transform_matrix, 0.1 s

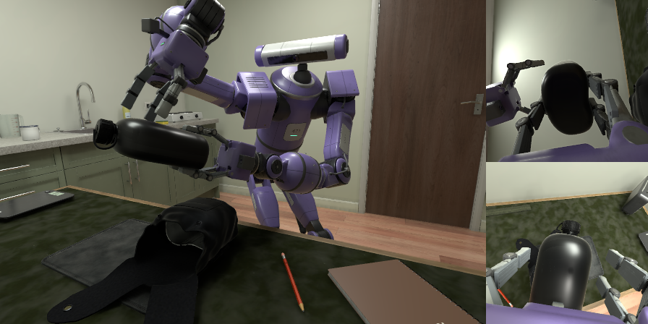R 559 -570 309, 19 -54 -82, -94 -34 0, 128. L 531 -496 230, 32 -89 33, 11 -31 -95, 75. Camera 1130 -546 329, -94 28 -22, 29 96 -3
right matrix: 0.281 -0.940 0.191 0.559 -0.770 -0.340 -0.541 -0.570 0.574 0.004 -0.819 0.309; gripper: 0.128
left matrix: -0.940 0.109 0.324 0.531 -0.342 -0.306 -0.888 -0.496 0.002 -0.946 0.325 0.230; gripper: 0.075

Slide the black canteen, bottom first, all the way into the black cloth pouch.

right matrix: 0.294 -0.935 0.197 0.564 -0.770 -0.353 -0.531 -0.580 0.566 0.004 -0.824 0.294
left matrix: -0.940 0.109 0.324 0.531 -0.342 -0.309 -0.887 -0.496 0.004 -0.945 0.328 0.231; gripper: 0.065
